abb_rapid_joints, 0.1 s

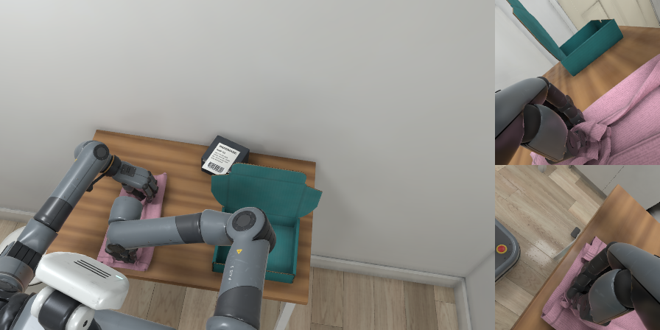R joints 87 18 -98 99 83 -57 2, 407 119 30, 6 -47 -88, -11 88 -47, 0, tips 15 49 119, 24 54 124, 6 57 125, -13 52 121. L joints 30 26 -10 78 78 -84 -67, 601 161 33, 2 -23 -97, -13 96 -23, 0, tips 18 -44 121, 25 -59 125, 6 -58 125, -13 -54 121. Torso joints 637. Base. Camera -120 -246 1323, 58 9 -81, 25 -97 8
T_ROB_R: MoveAbsJ [87.2,18.3,-97.9,98.7,82.9,-56.6,1.6], vmax, fine, tool0;
T_ROB_R: g_MoveTo 0.0;
T_ROB_R: Set_thumb [15.4,49.2,119.4];
T_ROB_R: Set_index [24.1,53.8,123.6];
T_ROB_R: Set_middle [5.6,57.2,124.6];
T_ROB_R: Set_ring [-13.0,52.3,121.1];
T_ROB_L: MoveAbsJ [29.7,26.1,-10.3,78.1,77.6,-83.5,-66.8], vmax, fine, tool0;
T_ROB_L: g_MoveTo 0.0;
T_ROB_L: Set_thumb [17.5,-44.1,120.7];
T_ROB_L: Set_index [24.6,-59.3,124.5];
T_ROB_L: Set_middle [5.6,-58.0,124.6];
T_ROB_L: Set_ring [-13.2,-54.3,121.3];
Set_torso [636.7];
Set_base [0.0,0.0,0.0];

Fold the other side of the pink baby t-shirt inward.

T_ROB_R: MoveAbsJ [86.0,20.0,-97.3,100.0,82.0,-54.0,1.1], vmax, fine, tool0;
T_ROB_R: g_MoveTo 20.2;
T_ROB_R: Set_thumb [15.4,26.0,123.4];
T_ROB_R: Set_index [25.1,64.9,124.6];
T_ROB_R: Set_middle [5.6,67.9,124.6];
T_ROB_R: Set_ring [-14.1,64.1,121.1];
T_ROB_L: MoveAbsJ [30.0,26.6,-11.0,78.6,76.5,-83.9,-65.8], vmax, fine, tool0;
T_ROB_L: g_MoveTo 21.6;
T_ROB_L: Set_thumb [16.5,-25.9,123.7];
T_ROB_L: Set_index [25.6,-67.2,124.5];
T_ROB_L: Set_middle [5.6,-67.6,124.5];
T_ROB_L: Set_ring [-14.2,-64.9,121.3];
Set_base [0.2,0.0,0.0];
